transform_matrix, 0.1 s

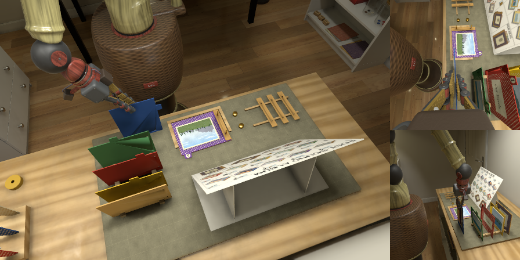R 417 -82 195, -1 42 -91, 100 4 0, 4. Base. Camera 943 12 831, -51 11 -85, 28 96 -4
matrix: -0.037 0.999 -0.012 0.417 0.908 0.038 0.418 -0.082 0.418 0.005 -0.909 0.195; gripper: 0.004
base: 0.000 0.000 0.000

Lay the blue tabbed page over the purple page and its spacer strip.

matrix: -0.037 0.999 -0.012 0.417 0.908 0.038 0.417 -0.083 0.417 0.005 -0.909 0.202; gripper: 0.000
